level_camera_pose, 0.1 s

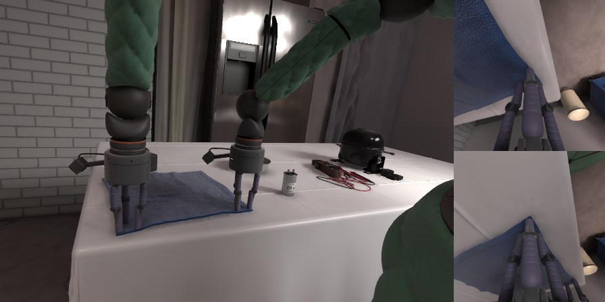R 61 277 636, 0 100 0, 49 0 -87, 28. L -176 277 497, 0 100 0, 49 0 -87, 27. Camera 295, 2 22 97, 100 -9 0
R515569409500600500549500413028 L456569374500600500549500413027

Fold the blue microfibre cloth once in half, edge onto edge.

R516571409 L456570374500600500549500413027
